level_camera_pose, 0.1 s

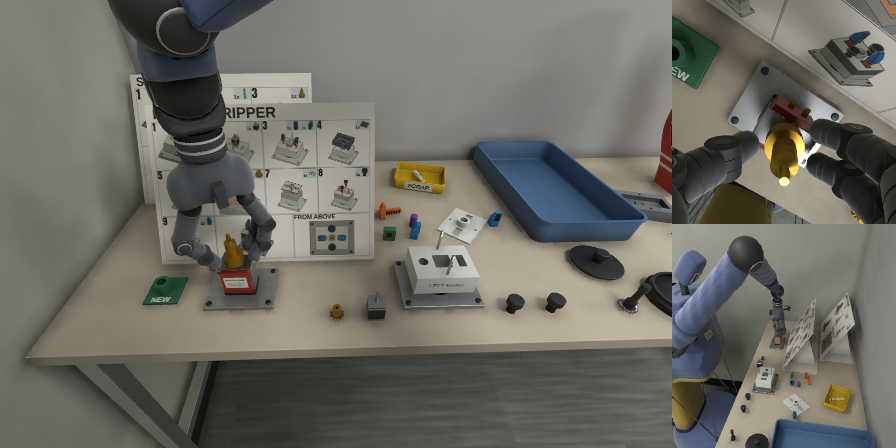R -171 363 367, -1 100 0, 85 1 52, 39, tips 0 -32 176, 15 30 178, -15 30 178. Camera 461, 0 64 77, 100 0 0
R457591342499600500585501552039t500500500i500500500m500500500

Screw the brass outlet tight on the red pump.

R457591342499600500558501581039
